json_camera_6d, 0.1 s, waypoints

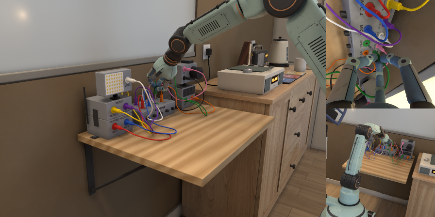R -29 -96 1107, -37 54 76, -40 -83 39, 7, tips 0 -17 147, 9 2 143, -8 2 143. Base. Camera 348, 0 -96 -28
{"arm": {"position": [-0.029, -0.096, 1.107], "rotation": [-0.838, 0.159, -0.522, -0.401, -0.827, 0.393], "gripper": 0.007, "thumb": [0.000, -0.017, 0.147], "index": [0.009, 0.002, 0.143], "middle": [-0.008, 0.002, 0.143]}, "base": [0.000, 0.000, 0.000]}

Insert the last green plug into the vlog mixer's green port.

{"arm": {"position": [-0.029, -0.086, 1.109], "rotation": [-0.838, 0.158, -0.522, -0.401, -0.827, 0.393], "gripper": 0.000, "thumb": [0.000, -0.017, 0.147], "index": [-0.002, 0.000, 0.137], "middle": [0.002, 0.000, 0.138]}, "base": [0.000, 0.000, 0.000]}
